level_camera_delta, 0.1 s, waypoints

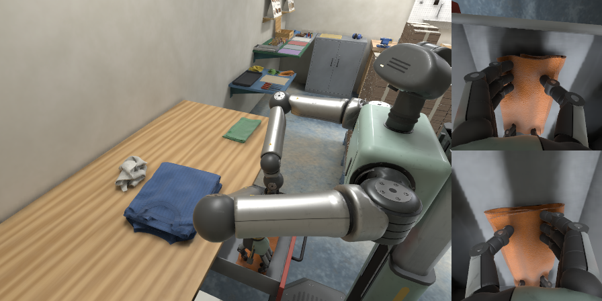R 210 873 763, 2 100 0, 92 -2 -39, 46, tips 0 -32 145, 23 31 147, 0 31 147, -23 31 147. L 134 872 576, 3 100 -1, -92 3 40, 45, tips 0 32 145, 23 -31 147, 0 -30 146, -23 -30 146. Base. Camera 1635, 2 55 83, 100 -3 0

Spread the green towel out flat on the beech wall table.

R500494499500502500501t500500500i500500500m500500500r500500500 L500493501500500500501t500500500i500500500m500500500r500500500 B500500500
